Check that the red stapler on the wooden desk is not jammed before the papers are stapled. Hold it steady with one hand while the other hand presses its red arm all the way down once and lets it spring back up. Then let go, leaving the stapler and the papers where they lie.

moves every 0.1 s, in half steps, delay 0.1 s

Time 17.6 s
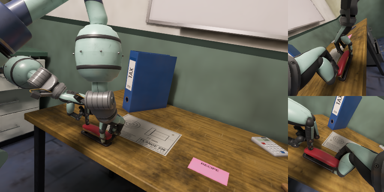C517 R484587404487598512551496586020t514529624i522564625m505564625r490543555e460464384 L460581417536593505408536486000t521456580i517449626m507457575r490460566e349545451

L502538499
L504524499i501505499
L506510498
L508490498i501505498
L507472496i501506498
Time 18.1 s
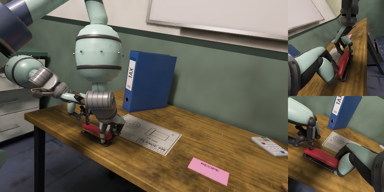C517 R484587404487598512551496586020t514529624i522564625m505564625r490543555e459464383 L461580417534594505407534485000t521456580i517451625m507457575r490460566e350544451

L505460496i501506498
L501448498i501506498
R499502498 L486432494i500499500e495454512
R499500498 L466426491e479448521
R499488498 L441432490
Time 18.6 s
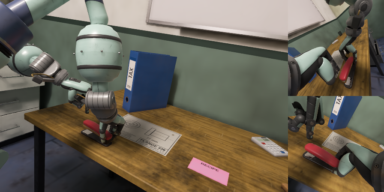C517 R484587404487598512551496586020t514529624i522564625m505564625r490543555e459464383 L460567417533594505407533485000t521456580i518455623m507457575r490460566e352536452

R501472498500502500500 L423444485
R499448498500510500500 L416454485
R499430496499522498500e442450480 L422460484
R503420495499530498500 L440468487
R513422496500534500500 L460480491
